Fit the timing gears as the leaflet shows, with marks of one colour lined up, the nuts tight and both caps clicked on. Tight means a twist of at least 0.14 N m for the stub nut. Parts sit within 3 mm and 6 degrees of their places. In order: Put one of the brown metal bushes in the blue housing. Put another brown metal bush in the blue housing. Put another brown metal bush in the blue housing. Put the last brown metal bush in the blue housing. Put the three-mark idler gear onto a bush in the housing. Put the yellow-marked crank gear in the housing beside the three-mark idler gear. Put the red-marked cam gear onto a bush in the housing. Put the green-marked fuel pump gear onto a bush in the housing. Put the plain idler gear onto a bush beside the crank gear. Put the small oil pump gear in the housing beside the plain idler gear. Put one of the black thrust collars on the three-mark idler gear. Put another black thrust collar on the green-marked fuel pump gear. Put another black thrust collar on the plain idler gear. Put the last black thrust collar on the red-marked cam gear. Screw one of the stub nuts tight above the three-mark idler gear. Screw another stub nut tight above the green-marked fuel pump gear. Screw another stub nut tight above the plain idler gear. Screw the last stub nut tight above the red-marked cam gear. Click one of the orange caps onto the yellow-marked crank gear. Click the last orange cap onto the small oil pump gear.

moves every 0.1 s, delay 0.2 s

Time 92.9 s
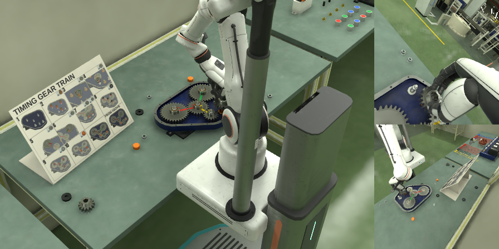C543 R535811628500600501592500462029t522542676i533592677m509592678r486561580l469559572e529675566

R500506500
R501506500
R501505499
R500506499
R500506499
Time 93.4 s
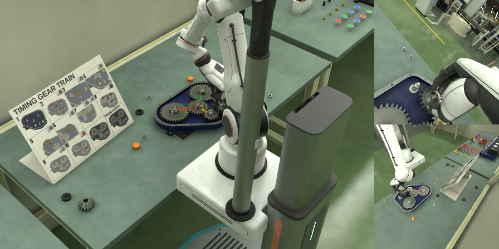C543 R535815628500600501592500462029t522542676i533592677m509592678r486561580l469559572e528676569

R500505500
R500503499t500534488i498485496
R500501499
hold
hold
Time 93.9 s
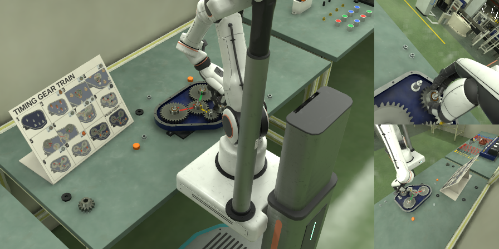C543 R535819628500600501592500462029t522542676i534592677m509592678r486561580l469559572e527678571

R501500499t500517495i499493498m500490496
Rt501500500i500501500m500499500
Rt500499500m500501500
Rt500499500i500502500m500502500
Rt500499500i500502500m500502500
Rt500498500i500503500m500503500
Rt500493500i500507500m500508500r500497504l501498504
Rt500492500r500496505l500498504
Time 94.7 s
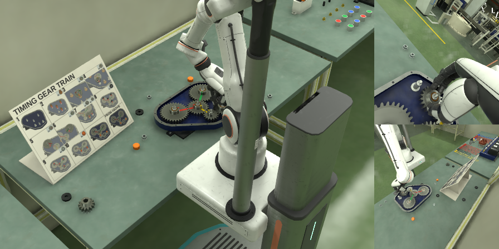C543 R535819628500600501592500462035t522538676i534595678m509594678r486561580l469559572e527678571

Rt500492500i500503500m500504500r500497509l501498508
Rm500501500r500499505l501499506
R500499500t500501500r500500503l500500504
Rr500500503l500500502
R500495499l500500503
